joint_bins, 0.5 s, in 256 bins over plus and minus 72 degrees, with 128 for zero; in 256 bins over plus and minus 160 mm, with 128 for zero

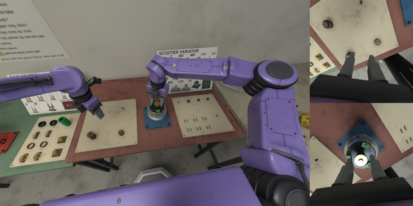R joints 110 32 76 102 76 100 67, 471 -77 155, -1 0 -100, -51 -86 0, 42. L joints 150 45 35 121 -34 -82 -146, 425 216 176, 0 0 -100, -62 -78 0, 34. Torso joints 703. Base. Head -9 53. Camera 124 -11 605, 60 -9 -80, -15 -99 0

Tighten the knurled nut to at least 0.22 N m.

141 157 122 146 127 137 112 115 128 128 128 128 128 128 128 93 128 128 128 128 128 128
